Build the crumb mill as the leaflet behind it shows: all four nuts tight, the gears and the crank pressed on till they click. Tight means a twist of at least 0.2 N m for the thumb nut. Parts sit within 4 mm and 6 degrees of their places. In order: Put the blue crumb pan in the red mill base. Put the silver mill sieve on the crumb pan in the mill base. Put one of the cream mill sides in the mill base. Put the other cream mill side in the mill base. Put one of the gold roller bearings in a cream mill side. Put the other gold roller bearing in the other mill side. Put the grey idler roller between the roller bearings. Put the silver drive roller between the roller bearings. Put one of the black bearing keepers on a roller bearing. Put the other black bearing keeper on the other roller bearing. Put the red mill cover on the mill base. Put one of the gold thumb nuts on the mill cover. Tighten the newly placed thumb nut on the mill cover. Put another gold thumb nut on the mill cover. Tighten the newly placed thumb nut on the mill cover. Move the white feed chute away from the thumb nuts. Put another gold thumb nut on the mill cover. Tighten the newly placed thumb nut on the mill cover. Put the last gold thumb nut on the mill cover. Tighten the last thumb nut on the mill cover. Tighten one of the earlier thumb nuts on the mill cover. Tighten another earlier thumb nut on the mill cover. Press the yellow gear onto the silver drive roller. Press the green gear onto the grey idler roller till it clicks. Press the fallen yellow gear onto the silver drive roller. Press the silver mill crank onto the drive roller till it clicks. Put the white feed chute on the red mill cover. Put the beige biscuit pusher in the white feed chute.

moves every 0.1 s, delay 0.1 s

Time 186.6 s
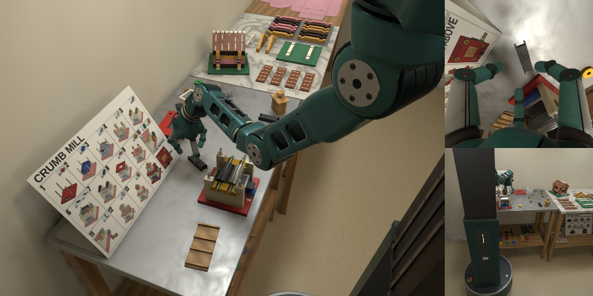C543 R477689446503600502598498479064t500460652i535520653m465520652e530626387

R501506503499508502500
R501507502499507502500
R501508501499505501500
R500505500
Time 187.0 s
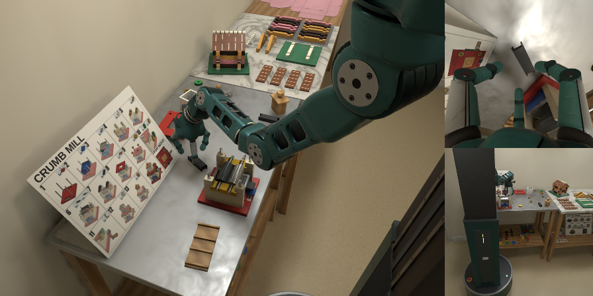C543 R478691447501600500595499469064t500460652i535520653m465520652e531626387

R500502500
hold
R500500500
hold
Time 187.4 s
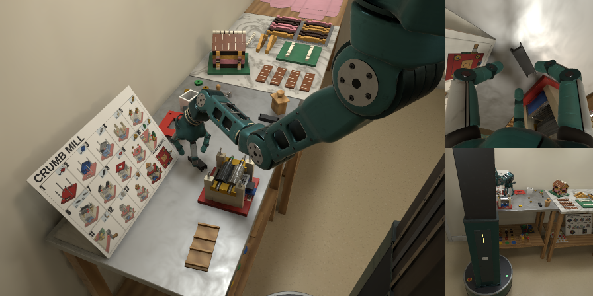C543 R478692447501600500595499469064t500460652i535520653m465520652e531626387

hold
R501508500
R501516500501501501500
R501518500
R501516500
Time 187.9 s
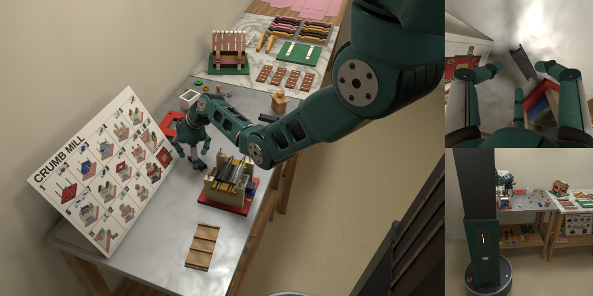C543 R478698447500600500595500468064t500460652i535520653m465520652e531626387

R500513501
R500511500
hold
hold
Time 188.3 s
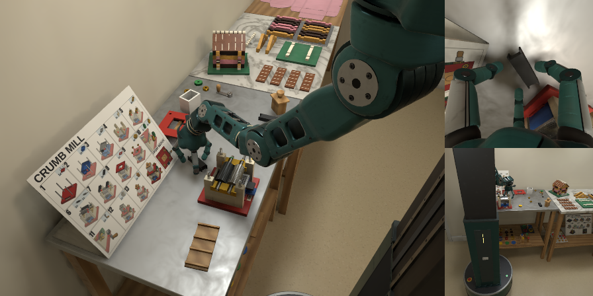C543 R478702447500600500595500468064t500460652i535520653m465520652e530625389

R500500500
Rt500502500i497498500m502499500
Rt500505500i495497500m504498500
Rm504498500
Rt500505500i495497500m504498500
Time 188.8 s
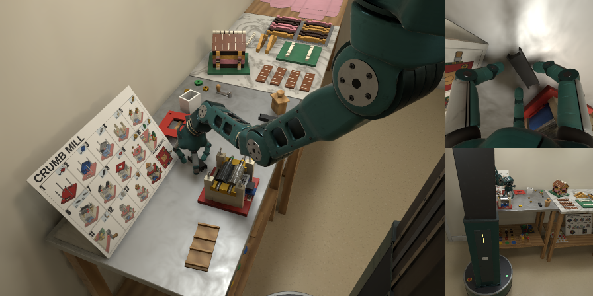C543 R478702447500600501595500468056t500464652i531518653m468518652e530625389

Rt500505500i496497500m504498500
Rt500505500i495497500m504498500
Rt500505500i495497500m504498500
Rt500504500i495497500m504498500
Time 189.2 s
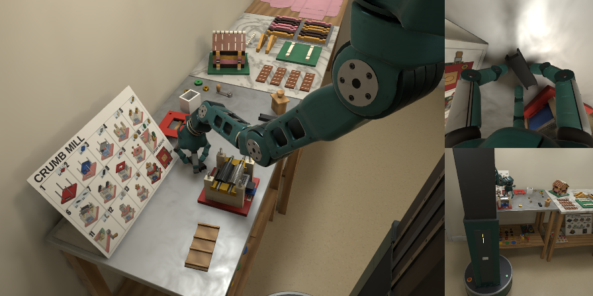C543 R478702447500600501595501468045t500470652i526515653m473516652e530625389

Rt500504500i495497500m504498500
Rt500504500i495497500m504498500
Rt500504500i498499500m504498500
Rt500499500i500500499m504497500
Rm505497500
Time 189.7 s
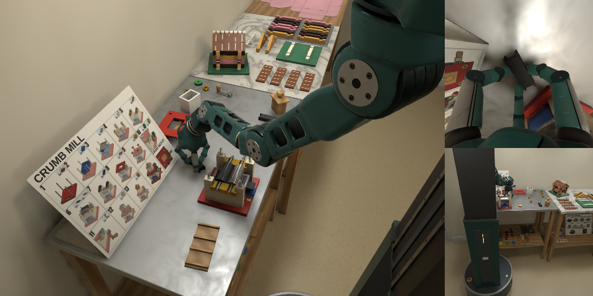C543 R478702447500600501595501468036t500474653i523513653m477513653e530625389

Rm505497500
Rt500501500m501499500
Rt500505499i493496498m505497497
Rt500509497i488493495m510494494
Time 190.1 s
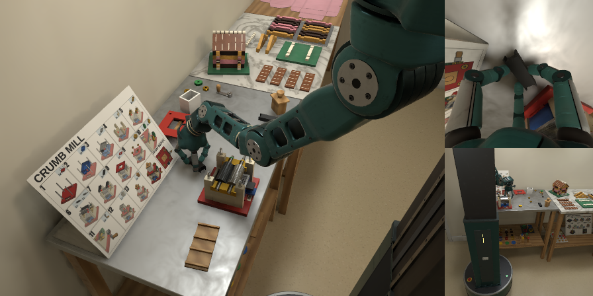C543 R478702447500600501595500468034t500474652i524514653m480512653e530625389

Rt500511496i485491494m514492493
Rm512493494
hold
Ri485491493
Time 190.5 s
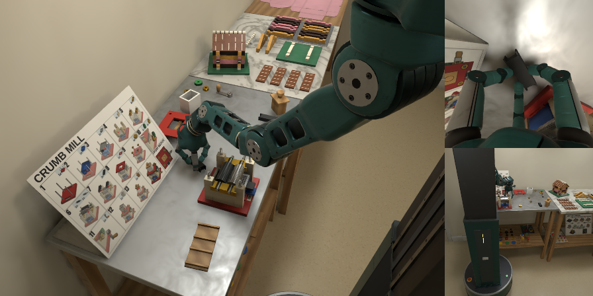C543 R478702447500600501595500468028t500480650i523514653m484509651e530625389

Rt500505498
hold
R500498500
R500495500
R500490500
R500484500
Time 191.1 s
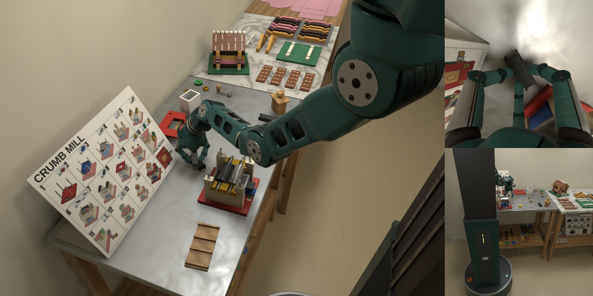C543 R478700447500600501595501468028t500480650i523514653m484509651e530625388

R500476500
R499470499500499500500
R497469498501496501500
R495471494501493501500
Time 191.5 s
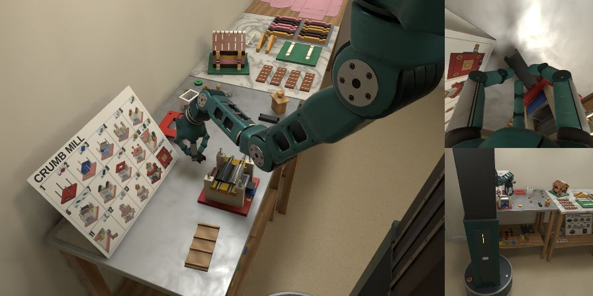C543 R478688447499600502595502470024t500482650i523513652m487508649e532627386

R500471483499490499500
R508471472498489498500
R515471466497489498500
R520471465497490498500
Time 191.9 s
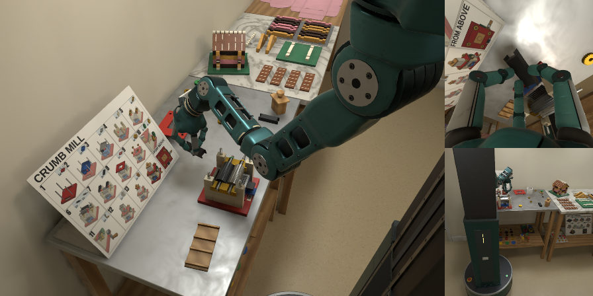C543 R480675436500600500599500485024t500482650i523513652m487508649e535630380

R522471465498491499500
R523472465499491499500
R524474464501491500500
R524477464501491501500
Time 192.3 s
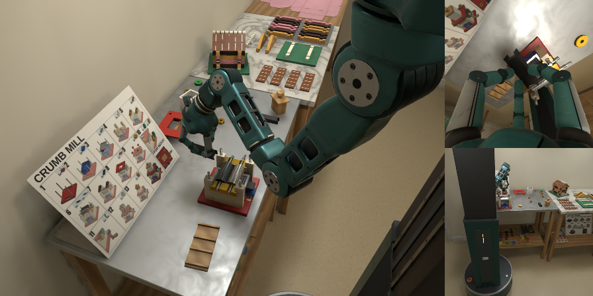C543 R490663421500600501600500499024t500482650i523513652m487508649e541635372

R524485464502491502500
R522496467502490502500
R517510474500491501500
R511521482499493499500
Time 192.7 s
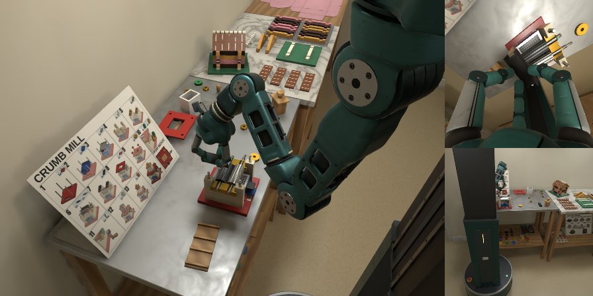C543 R500661407497600504599503513024t500482650i523513652m487508649e549639361

R507525489498495498500
R505524492497496498500
R504519495498498498500
R504514496499499498500
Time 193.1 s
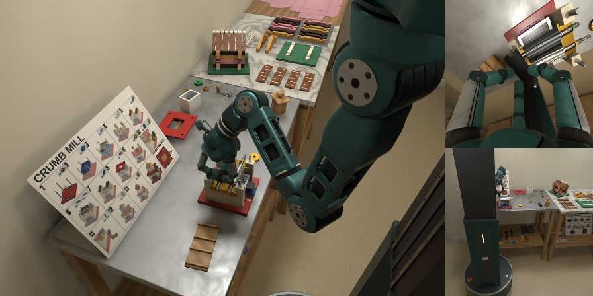C543 R502671404500600501598500519023t500483649i523513652m487508649e552640356

R502508497499499499500
Rt500502499
hold
hold
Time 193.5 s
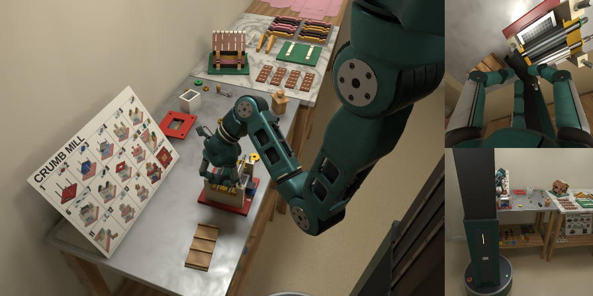C543 R503673403500600500598500520023t500482650i523513652m487508649e553640355

hold
hold
R501499501498501501500
R502499503495502503500
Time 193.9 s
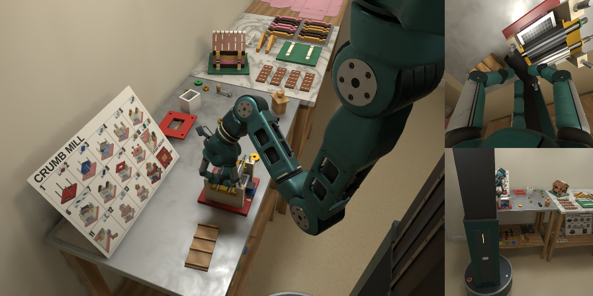C543 R503672403500600499598500519023t500482650i523513652m487508649e553640355

R502500504494504504500
R502500504493504504500
R502499504493503503500
R502499503494503503500
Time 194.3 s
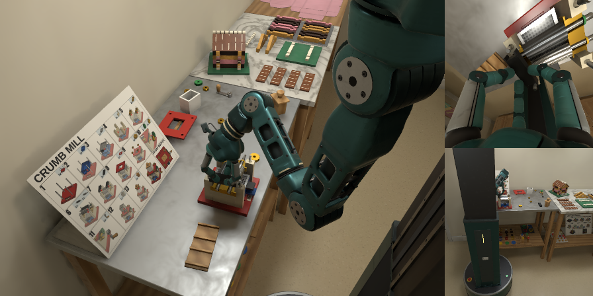C543 R504672405494599489599508514023t500482650i523513652m487508649e552639358

R501500502496502502500
R501500502497502501500
hold
hold
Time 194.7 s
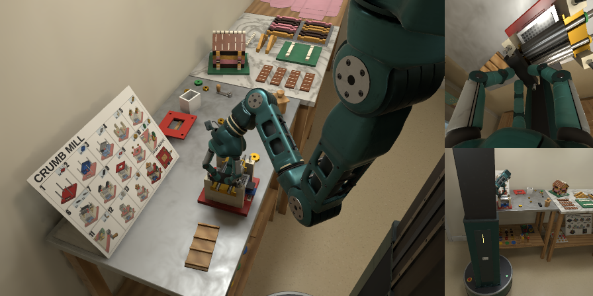C543 R504672405492598484599510510023t500482650i523513652m487508649e552639359

R500501500
R500502500
hold
hold
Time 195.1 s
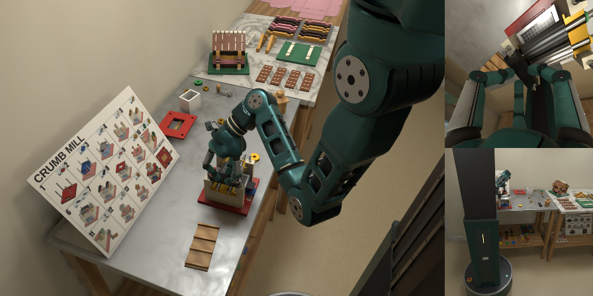C543 R504673405492598484599510511023t500482650i523513652m487508649e552639359

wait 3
R500499499499500501500
R499497499
R500498499
hold
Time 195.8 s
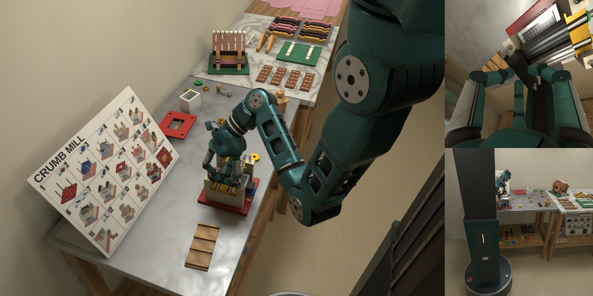C543 R504672405491598483599511510023t500482650i523513652m487508649e552639359

R500501500
R500502500
hold
hold
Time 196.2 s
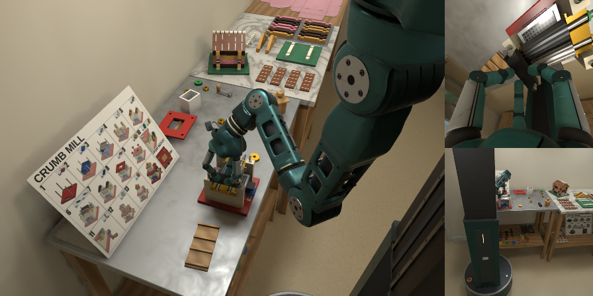C543 R504673405491598483599511510023t500482650i523513652m487508649e552639359

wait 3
R500500500501500502500
R501500500502500504500
R501500500502500505500
R501500500502500505500
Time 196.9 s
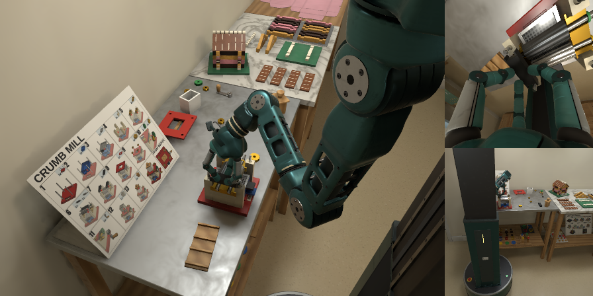C543 R504673405487598485598515511023t500482650i523513652m487508649e553640357

hold
R500501500500500501500
R500503500
R500504500
